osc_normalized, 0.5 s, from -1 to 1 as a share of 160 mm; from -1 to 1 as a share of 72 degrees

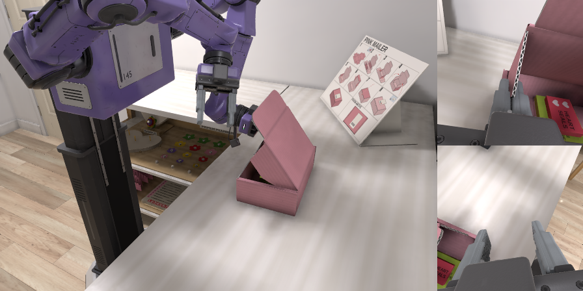R 397 -100 1025, 22 -63 -75, -84 -52 18, 58. L 503 129 902, 98 1 -21, 1 -100 1, 6. Base. Camera 686 -688 1336, -38 78 -50, 91 42 -3

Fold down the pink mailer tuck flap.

[0.595, 0.472, -0.020, 0.379, -0.028, -0.315, -0.24, 0.000, 0.000, 0.000, 0.000, 0.000, 0.000, 1.00, 0.000, 0.000, 0.000]
